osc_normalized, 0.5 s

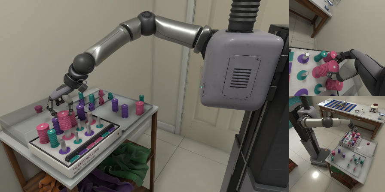R 601 52 160, 0 1 -100, 93 38 0, 35, tips 13 15 105, 20 62 105, 5 63 105, -9 36 47. Base. Camera 201 563 521, 17 -88 -45, -98 -19 1

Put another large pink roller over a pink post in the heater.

[0.001, 0.002, -0.216, 0.000, 0.000, 0.000, 0.51, 0.001, -0.014, -0.001, 0.000, 0.000, 0.000, 0.000, 0.000, 0.000, 0.000, 0.000, 0.000, 0.000, 0.000, 0.000]
